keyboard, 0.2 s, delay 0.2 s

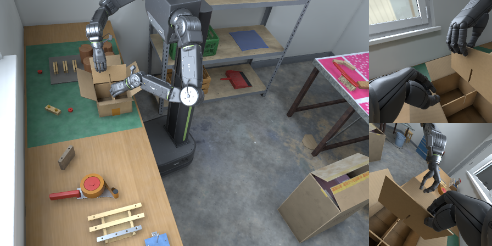R -311 1062 1238, 1 100 0, 34 0 -94, 0, tips 12 34 104, 18 45 104, 4 45 104, -10 58 102, -23 59 92. L -229 1114 1137, -17 87 47, 94 0 34, 7, tips 17 -29 105, 18 -49 105, 3 -49 105, -11 -50 102, -23 -57 92. Base. Camera 1336, 9 76 64, 99 -12 0

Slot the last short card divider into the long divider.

R> f1
